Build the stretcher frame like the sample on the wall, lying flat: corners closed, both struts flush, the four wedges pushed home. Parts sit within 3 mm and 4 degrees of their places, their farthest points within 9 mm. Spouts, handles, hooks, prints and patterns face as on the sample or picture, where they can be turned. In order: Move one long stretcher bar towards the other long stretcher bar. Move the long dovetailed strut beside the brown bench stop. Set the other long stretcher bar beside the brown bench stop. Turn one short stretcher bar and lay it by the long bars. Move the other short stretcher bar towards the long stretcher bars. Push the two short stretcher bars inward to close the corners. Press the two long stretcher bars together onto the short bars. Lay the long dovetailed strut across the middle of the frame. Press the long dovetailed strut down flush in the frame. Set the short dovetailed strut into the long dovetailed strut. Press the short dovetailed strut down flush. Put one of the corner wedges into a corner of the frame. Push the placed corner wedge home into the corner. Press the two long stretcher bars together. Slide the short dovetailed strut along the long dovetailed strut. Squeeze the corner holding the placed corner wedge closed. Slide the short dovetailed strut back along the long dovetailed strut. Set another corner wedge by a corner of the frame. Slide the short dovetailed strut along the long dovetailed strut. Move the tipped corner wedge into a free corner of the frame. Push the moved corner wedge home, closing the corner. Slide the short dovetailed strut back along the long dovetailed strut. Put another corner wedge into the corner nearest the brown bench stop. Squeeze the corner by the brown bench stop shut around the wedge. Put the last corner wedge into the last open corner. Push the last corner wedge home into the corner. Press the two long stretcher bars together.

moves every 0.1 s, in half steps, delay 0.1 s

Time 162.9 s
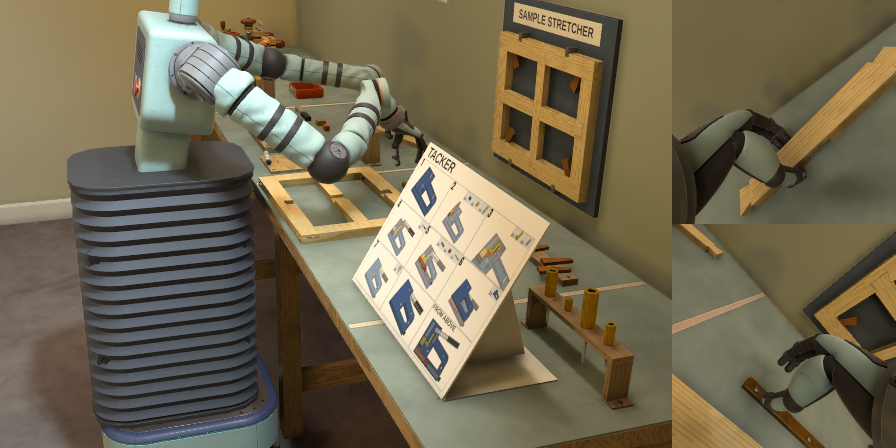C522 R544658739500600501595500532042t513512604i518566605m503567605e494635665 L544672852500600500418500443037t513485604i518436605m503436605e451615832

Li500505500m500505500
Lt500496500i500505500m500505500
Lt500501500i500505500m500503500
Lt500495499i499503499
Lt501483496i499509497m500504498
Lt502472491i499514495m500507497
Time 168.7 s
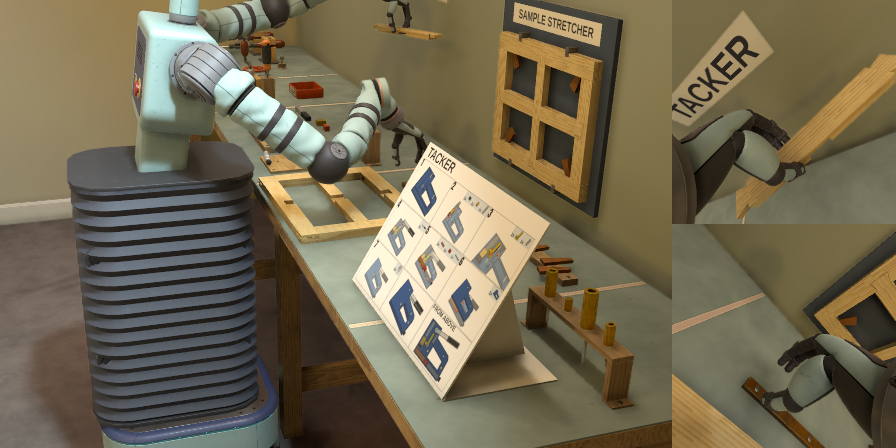C522 R544658739500600501595500532042t513512604i518566605m503567605e494635665 L544594852505600492418500443026t515481604i518442605m504442605e454579836

hold
Lt501471490
hold
hold
B496499500
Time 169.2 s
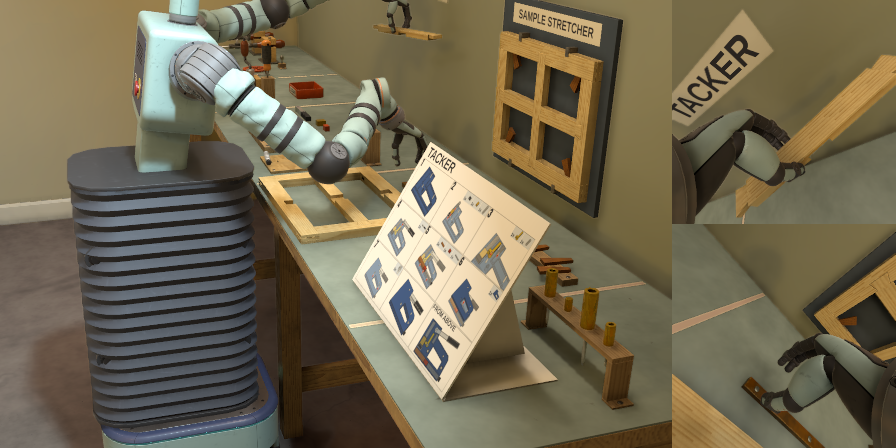C522 R544658739500600501595500532042t513512604i518566605m503567605e494635665 L544594852505600492418500443026t514481604i518442605m503442605e454579837

B486494500
B472489500
B460484499
B452481499
B450480499
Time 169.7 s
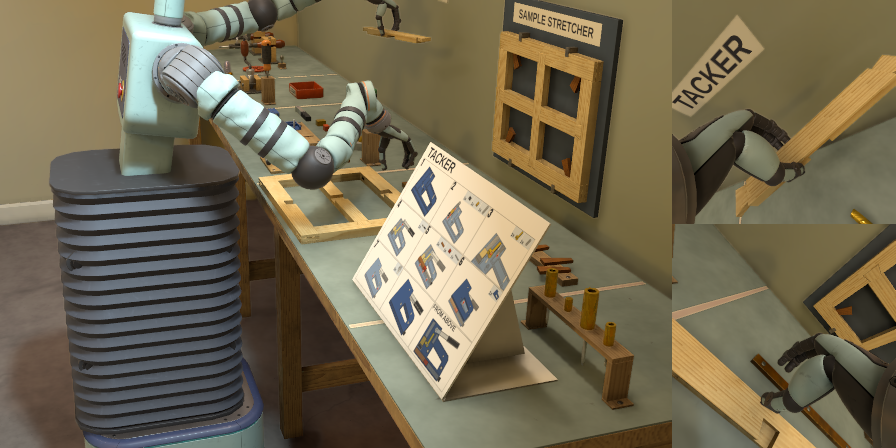C522 R532658730500600501595500531042t513512604i518566605m503567605e484635657 L533594843505600492418500443026t514481604i518442605m503442605e444579830

B453482499
L506506503 B462485499
B474490500
B489495500
hold
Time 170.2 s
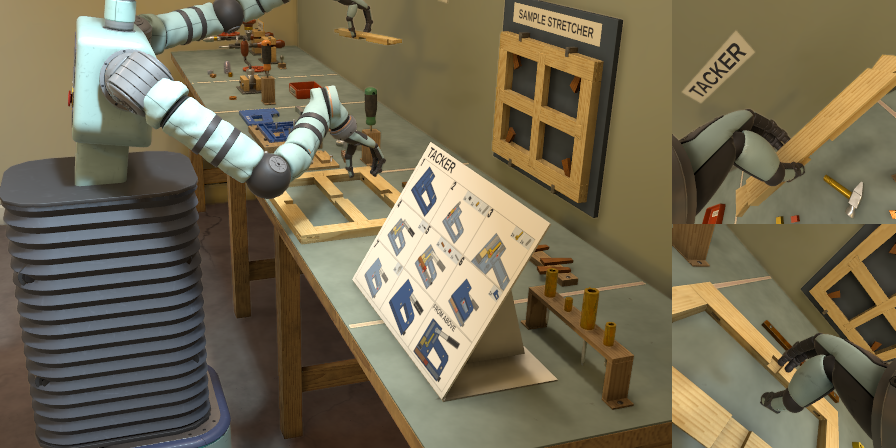C522 R514657715500600502595500531042t513512604i518566605m503567605e465635642 L515594827506600493417500443026t514481604i518442605m503442605e426579813

hold
hold
hold
L487488492500500498500
hold
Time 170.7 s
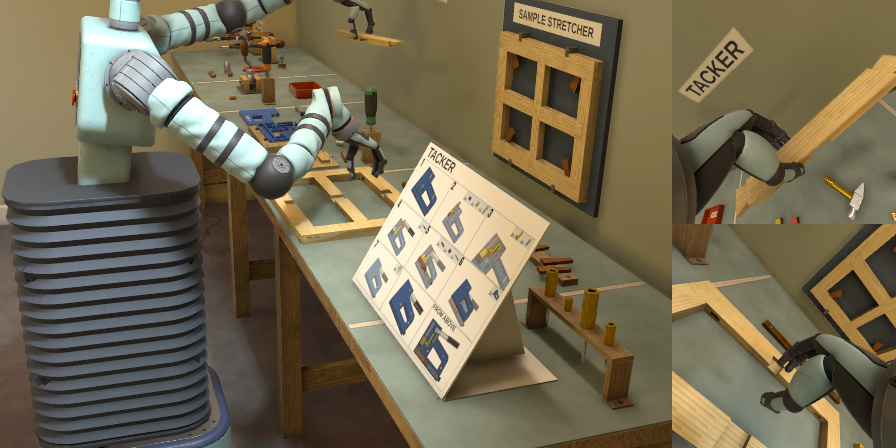C522 R516658716499600501595500531042t513512604i518566605m503567605e465635642 L516595829505600492417500444026t514481604i518442605m503442605e425579814

hold
hold
hold
L485494482500506500500
L473492462502514500500
